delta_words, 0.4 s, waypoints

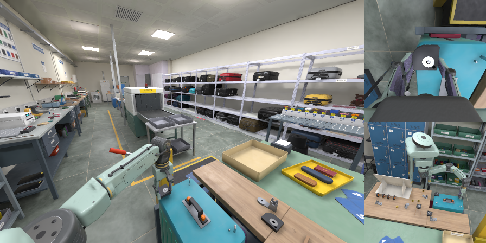R -88 497 482, 2 100 1, 84 -2 55, 57. Base. Head 37 17. Camera 536, 0 29 96, 100 0 0

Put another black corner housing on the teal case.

R right 1 down 18 away 1 tipaway 0 close 13 B500500500
